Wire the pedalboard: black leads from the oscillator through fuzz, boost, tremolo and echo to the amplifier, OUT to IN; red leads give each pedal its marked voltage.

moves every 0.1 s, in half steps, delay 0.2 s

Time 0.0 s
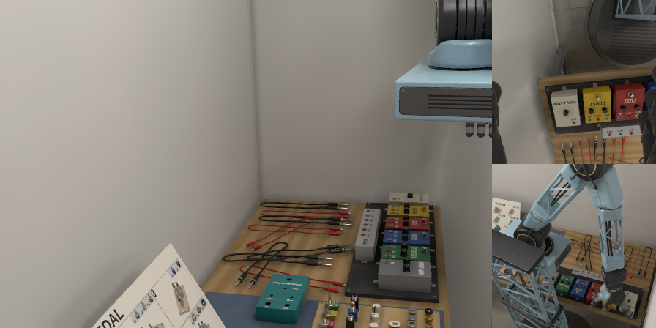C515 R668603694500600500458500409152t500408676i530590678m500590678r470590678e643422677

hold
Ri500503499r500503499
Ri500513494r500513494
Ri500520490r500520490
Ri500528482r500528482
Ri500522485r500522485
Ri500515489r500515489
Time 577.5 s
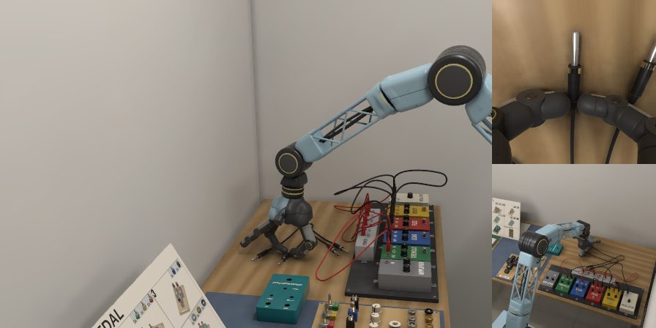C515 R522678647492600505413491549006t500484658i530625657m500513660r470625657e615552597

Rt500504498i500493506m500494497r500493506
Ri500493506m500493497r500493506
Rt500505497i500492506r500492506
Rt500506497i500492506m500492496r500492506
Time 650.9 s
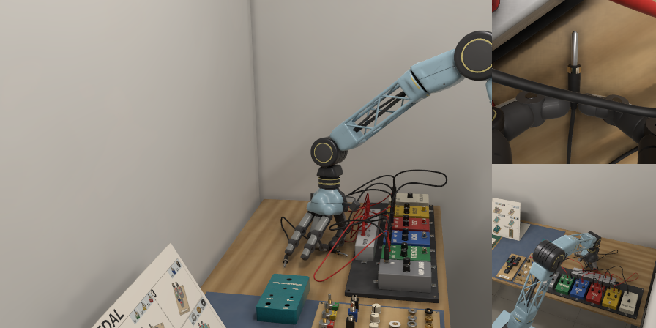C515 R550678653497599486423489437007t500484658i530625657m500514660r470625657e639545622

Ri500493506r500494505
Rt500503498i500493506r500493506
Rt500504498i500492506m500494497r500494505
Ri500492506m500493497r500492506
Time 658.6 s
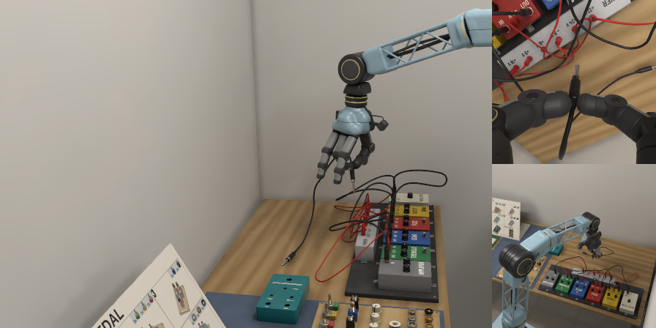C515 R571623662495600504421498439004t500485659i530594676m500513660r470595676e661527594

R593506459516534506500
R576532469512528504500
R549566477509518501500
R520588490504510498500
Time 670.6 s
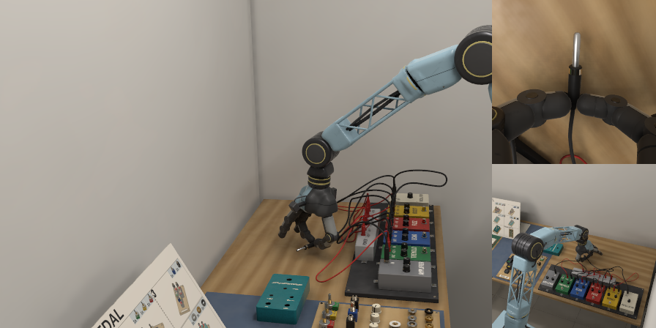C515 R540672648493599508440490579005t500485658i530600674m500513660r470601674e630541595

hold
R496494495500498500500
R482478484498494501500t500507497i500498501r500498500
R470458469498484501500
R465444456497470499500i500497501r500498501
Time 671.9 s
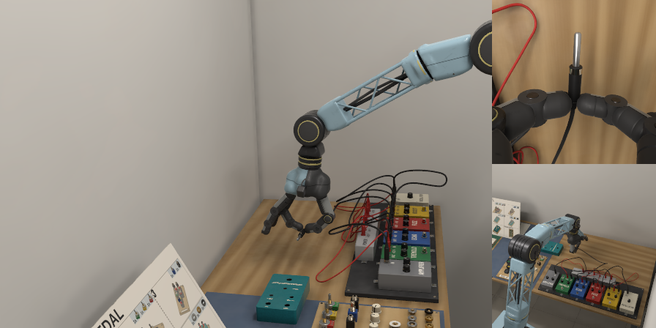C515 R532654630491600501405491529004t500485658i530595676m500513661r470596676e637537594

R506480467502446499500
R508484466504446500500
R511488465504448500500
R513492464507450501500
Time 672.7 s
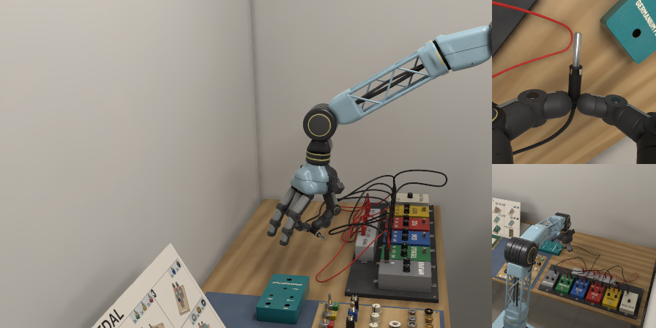C515 R536648615489599500414490451004t500485658i530595676m500513661r470596676e646532593

R536522461520456516500
R538524461517456519500
R538526461516456522500
R540528462514456524500
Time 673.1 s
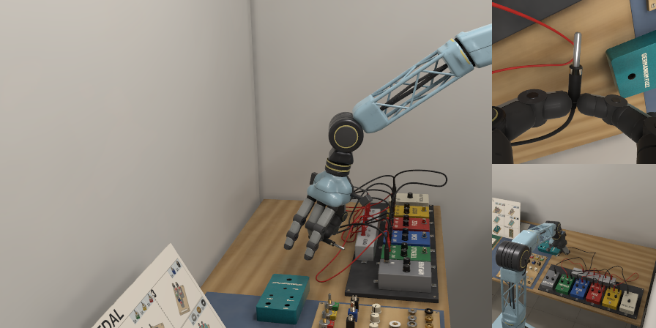C515 R542652607478597507438492422004t500485658i530595676m500513661r470596676e656527587

R544530465511462521500
R545534473506474515500
R542530481503486507500
R532516489501494502500
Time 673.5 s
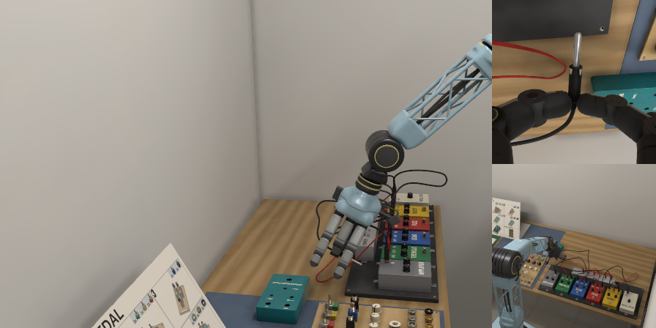C515 R551658599460591507467493406004t500485658i530595676m500513661r470596676e668523583

R523502493
R518494497
R514492498
R516494498
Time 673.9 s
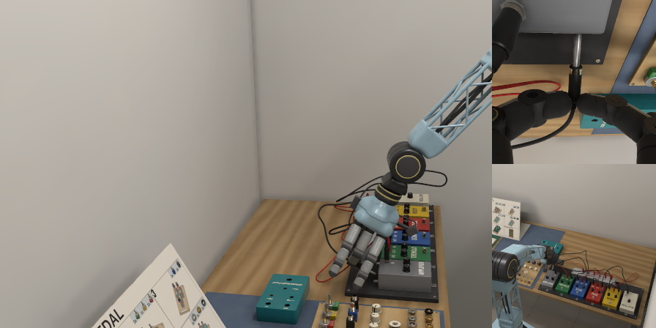C515 R558662596456590506474493404004t500485658i530595676m500513661r470596676e673522581

R518494497498500494500
R518494497496498484500
R512496497494498474500
R506498498491498467500
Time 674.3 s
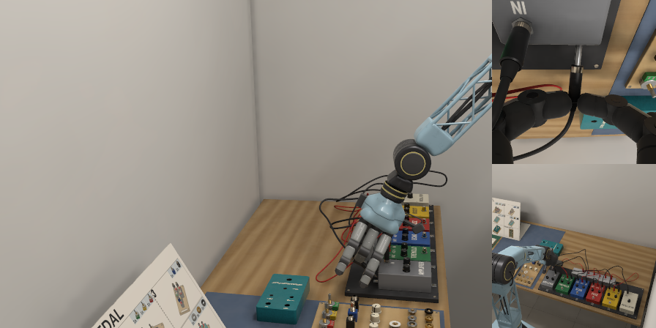C515 R561660595458590505474493404005t500485659i530595676m500513661r470596676e676521579

R502498499491498463500
R499498503489498459500
R497498503489498459500
R498500501488498462500
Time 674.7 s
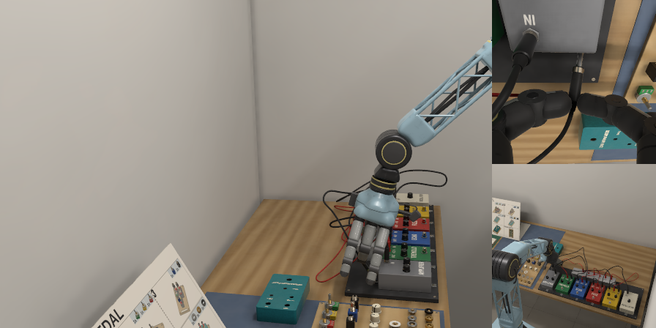C515 R564660595479598499474493404005t500485659i530595676m500513661r470596676e670523583

R499500498488498462500
R498500501489496459500
R499502503490498465500
R498502501495500483500
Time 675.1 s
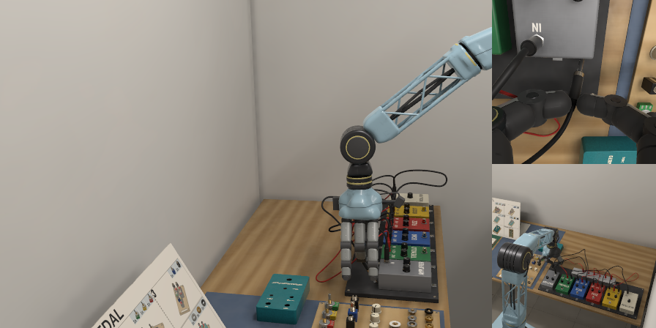C515 R564659595508599490473493404004t500485659i530595676m500513660r470596676e655528592

hold
hold
hold
hold
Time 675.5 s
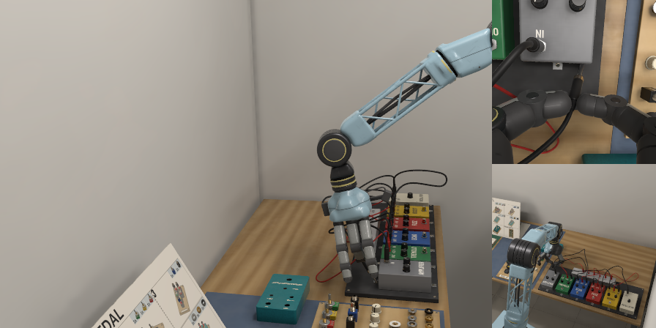C515 R564659595523596486473493404004t500485659i530595676m500513660r470596676e647532596

hold
R501502502t500509494i500501500m500487493r500500499
Rt500513492i500502499m500481489r500501499
R500502500t500514491i500501500m500479487r500501499
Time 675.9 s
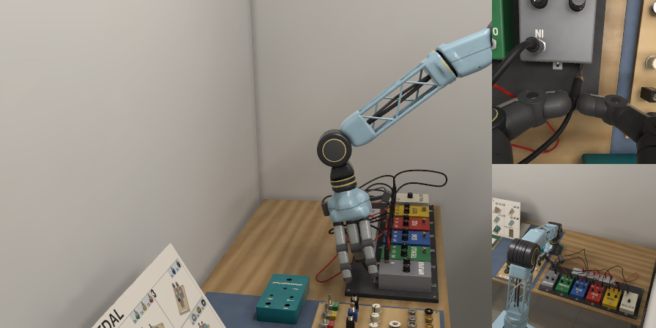C515 R564659595523596487473493404004t500485659i530595676m500513660r470596676e646532596

Ri500499500r500499500
Rt500515490
Rm500479487
R500500500
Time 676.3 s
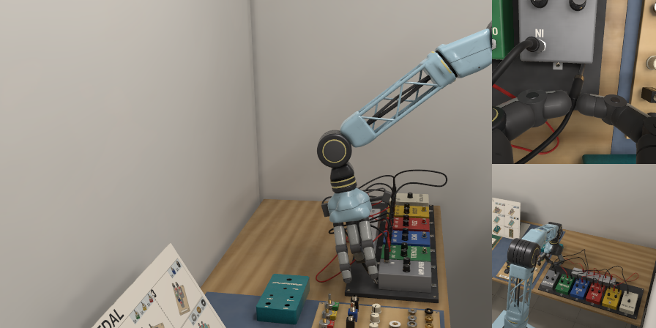C515 R564660595523596487473493404004t500485659i530595676m500512660r470594676e646532597

hold
R498498501
R490486502503508503500
R479468502505520507500
R479434502509534511500
R485408506513546516500
R495392504516550517500
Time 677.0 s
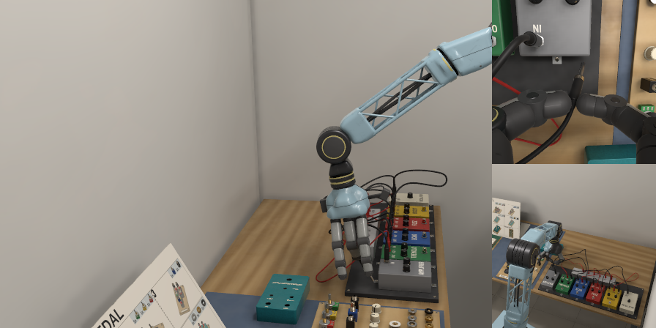C515 R562656595520597487467494406004t500485659i530595676m500512660r470594676e648532595

R504392505517552515500
R513396510520552511500
R524406516522552510500
R545438531524554510500
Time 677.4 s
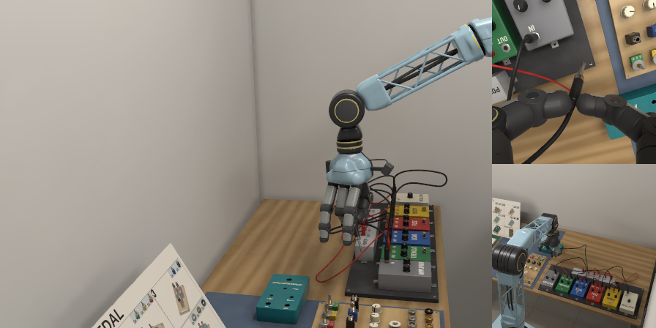C515 R560635596505600494435498424004t500485659i530595676m500512660r470594676e663525585

R570470544524554505500
R583492554523550503500
R583512554522546502500
R563548541515534500500
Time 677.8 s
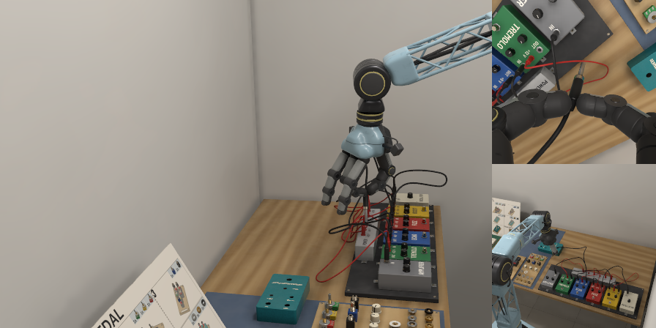C515 R570621603499599511410504456004t500485659i530595676m500512660r470594676e680521576

R536582524510520498500
R515596511
R504588500
R500568500500500500500
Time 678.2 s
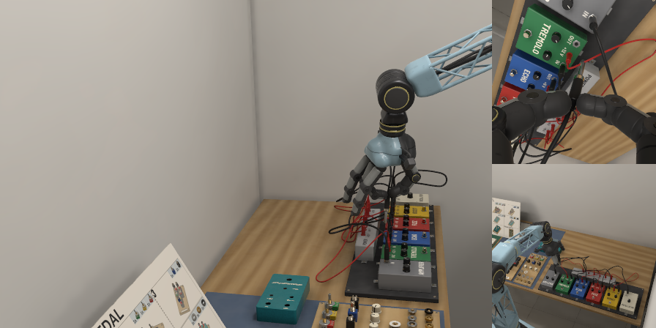C515 R583630612502597523402506482004t500485659i530595676m500512660r470594676e686520573

R500548500
R500524500
hold
hold
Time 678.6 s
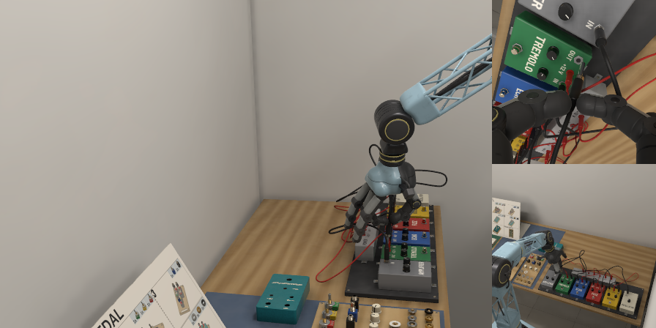C515 R584646613503597523402507483004t500485659i530595676m500512660r470594676e679521576

R502500499
hold
hold
hold
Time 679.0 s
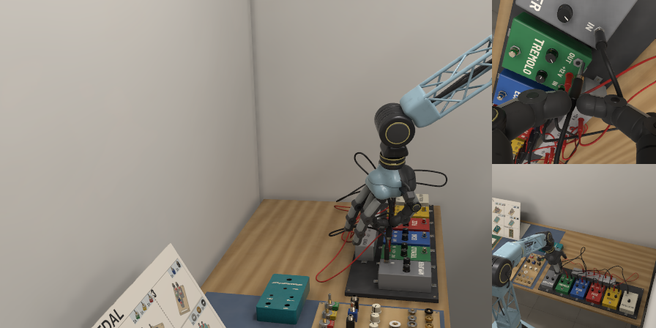C515 R584646613503597523402507483004t500485659i530595676m500512660r470594676e679521576

hold
hold
hold
hold
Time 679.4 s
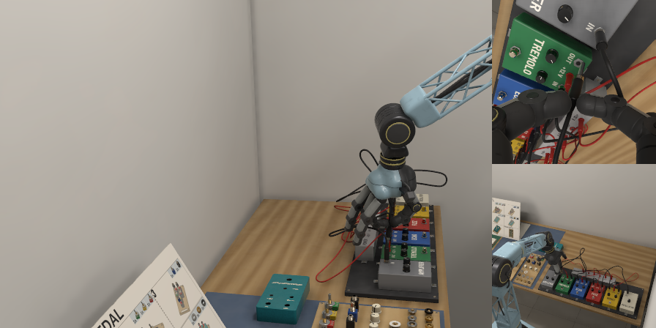C515 R584646613503597523402507483004t500485659i530595676m500512660r470594676e679521576

hold
R501504502505500496500
R501508502512498493500
R501512502516498491500
R501510502513500495500
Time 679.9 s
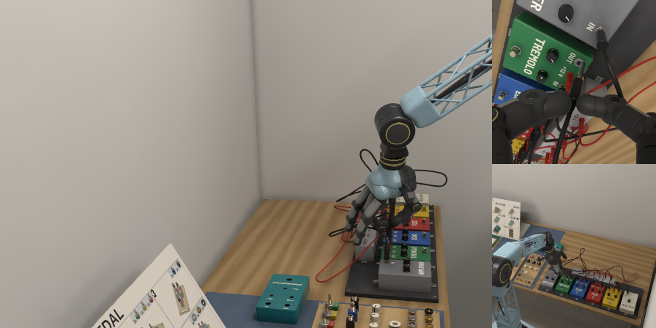C515 R584647613504597525402508483004t500485659i530595676m500512660r470594676e678521577

R501510502506500498500
R501510502
R500510504
R500510504
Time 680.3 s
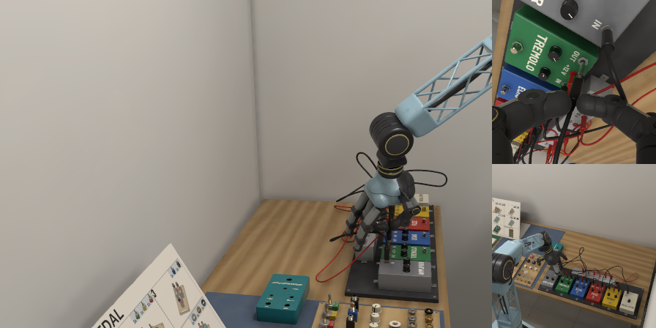C515 R584649613508594533402514483004t500485659i530595676m500512660r470594676e675521577

R499510503
R497510499
R496510495
R498506496
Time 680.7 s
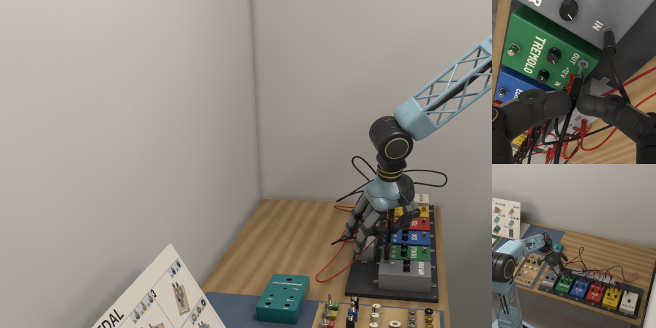C515 R584651614508594533402514483004t500485659i530595676m500512660r470594676e673522578

hold
hold
hold
hold
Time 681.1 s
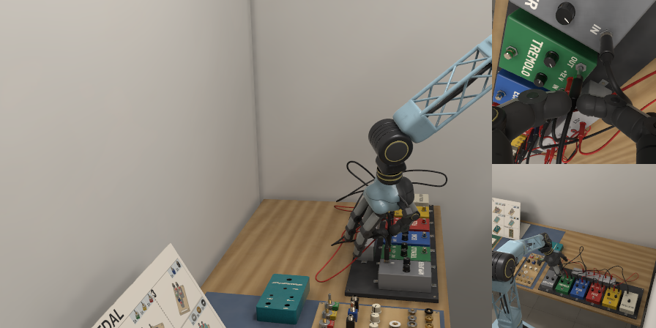C515 R584652614508594533402514483004t500485659i530595676m500513660r470594676e672522578

R500504500498500501500t500517488m500475483r500501500
R500510500486500504500t500523483i500501500m500467474
R501516502475502508500m500466473
R502520504470502510500t500524482i500499500
R499520503470502510500m500465473r500499500
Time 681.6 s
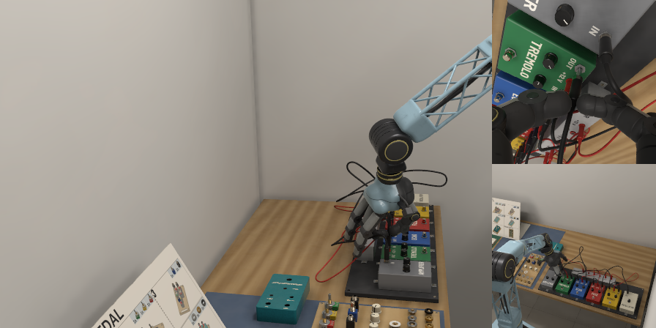C515 R583653613507595529402512482004t500485659i530595676m500513660r470595676e673522579

R498522501475502508500
R497524499483502505500
R500524500
R500524500
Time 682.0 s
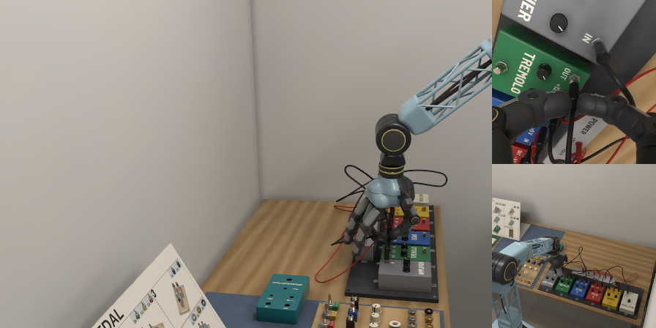C515 R583656613500600509402502483004t500485659i530594676m500513660r470595676e674522581

R499524498
R497526499
R497530499
R497532499
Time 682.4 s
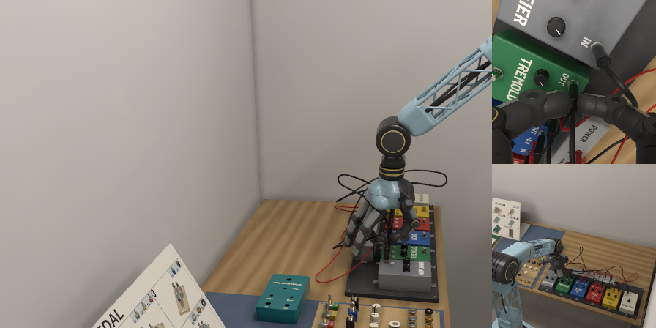C515 R583658613499600506401500483005t500485659i530594676m500513660r470594676e674522582

hold
R500528500
hold
hold
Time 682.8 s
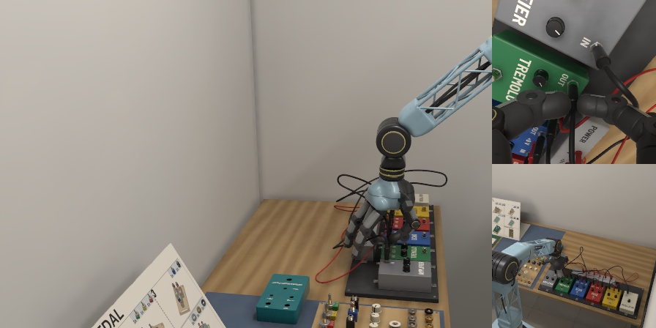C515 R583658613499600507401500483005t500485658i530594676m500513659r470594676e673522582

hold
R499514498t500522486i500503499m500468477r500503499
R498504496t500512493i500512494m500481489r500515493
R500502496t500499498i500522488m500499498r500519490
R501500497t500495499i500521487m500506500r500521487
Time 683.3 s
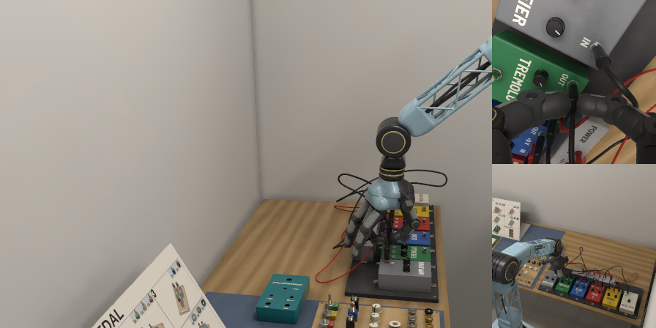C515 R583658613499600506401500483005t500485658i530595676m500513660r470595676e674522582

R499488498t500494499i500516489m500507500r500516489
R500470500t500498500i500512491m500505501r500512490
R501452502498500501500t500497501m500506501
R500438500496500500500m500504500r500504496
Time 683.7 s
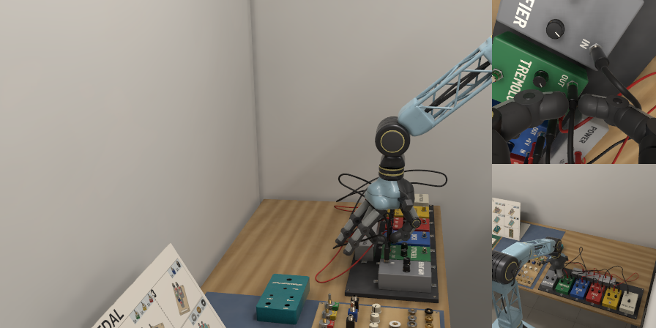C515 R583657612499600506401500483011t500481657i530617663m500516659r470618663e674522581

R501422497m500502500r500503497
R500412496495500498500r500503497
R501406493t500495500m500503500
R500408494495500498500t500492500m500506500r500503497
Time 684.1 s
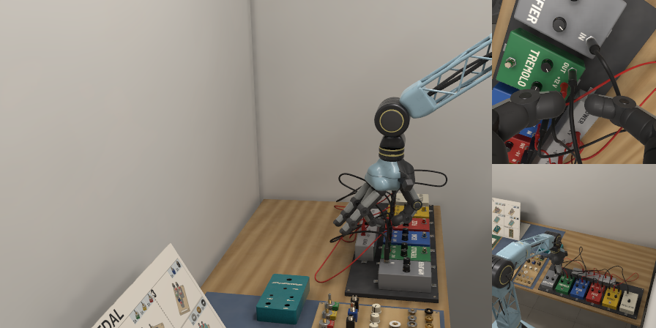C515 R583644612499600504401500483018t500479658i530625657m500521660r470620661e681521577

R501414493t500489500m500510500r500503497
R502424495495500498500r500503497
R501442493r500503497
R500460496r500503497
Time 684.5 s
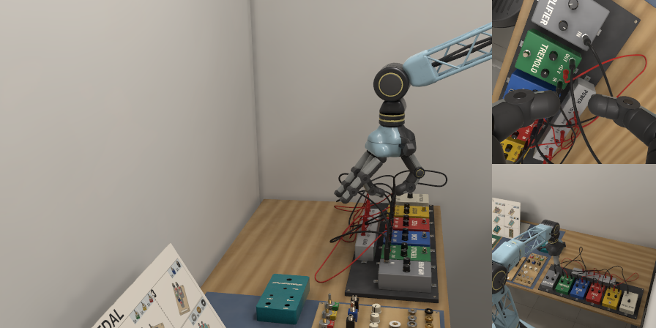C515 R583623611500600501401500483030t500473658i530625657m500526660r470618663e687520573

R499480498
R500494500r500505496
hold
hold
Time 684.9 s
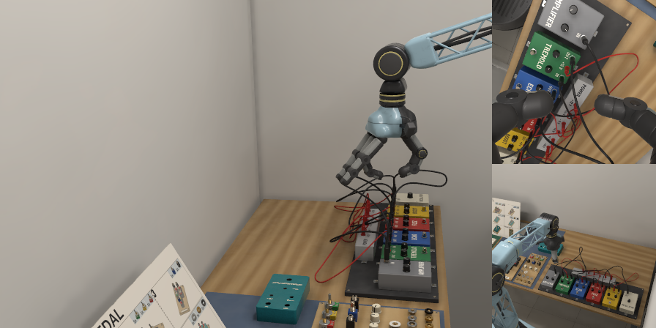C515 R584614609500600499401500483040t500467658i530625657m500531660r470616665e689520572

R485498517500516500500t500499500m500501500r500505496
R467494535500534500500t500496501m500505501r500505496
R450492551498548501500t500492507m500508507
R441488561500558500500t500489512m500511512
